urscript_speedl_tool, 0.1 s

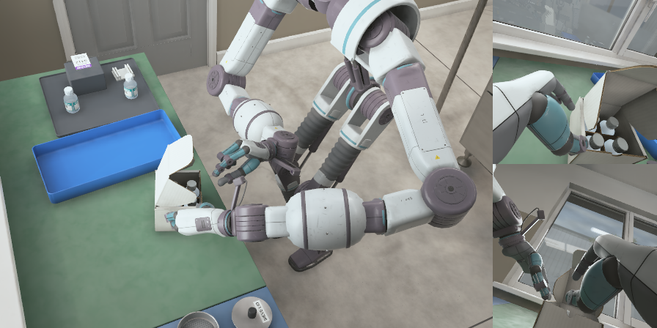R -15 1081 969, -73 32 -60, -32 -94 -11, 12, tips 21 35 153, 23 81 155, 9 54 92. L -105 1114 863, -26 66 70, 93 -1 36, 38, tips 22 -18 153, 22 -98 155, 9 -55 93. Base. Camera 1234, 4 73 68, 100 -5 0

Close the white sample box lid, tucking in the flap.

speedl(in_tool([0.000, 0.000, 0.000, 0.00, 0.00, 0.00]), a=5) # right
rq_move(221) # right
set_thumb([0.000, 0.000, 0.000]) # right
set_index([0.000, 0.000, 0.000]) # right
set_middle([0.000, 0.000, 0.000]) # right
speedl(in_tool([0.008, -0.014, -0.010, 0.00, 0.00, 0.00]), a=5) # left
rq_move(173) # left
set_thumb([0.000, 0.000, 0.000]) # left
set_index([0.000, 0.000, 0.000]) # left
set_middle([0.000, 0.000, 0.000]) # left
set_base([0.000, 0.000, 0.00])
